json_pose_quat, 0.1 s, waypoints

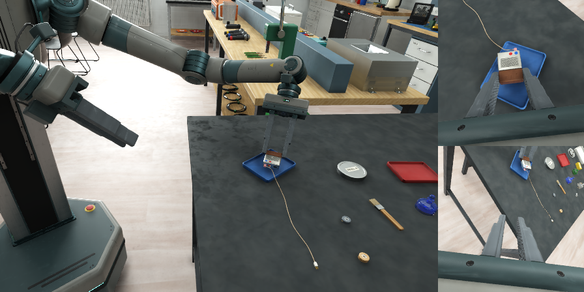R 619 154 211, 21 67 -71, 88 19 44, 22. L 665 572 39, 34 -57 -75, -85 -53 1, 45. Camera 1070 -22 498, -62 57 -54, 65 76 5
{"right": {"position": [0.619, 0.154, 0.211], "rotation": [0.112, -0.522, -0.764, -0.363], "gripper": 0.022}, "left": {"position": [0.665, 0.572, 0.039], "rotation": [0.179, 0.818, -0.452, 0.308], "gripper": 0.045}}

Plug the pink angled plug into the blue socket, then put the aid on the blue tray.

{"left": {"position": [0.664, 0.572, 0.039], "rotation": [0.178, 0.817, -0.453, 0.310], "gripper": 0.035}}
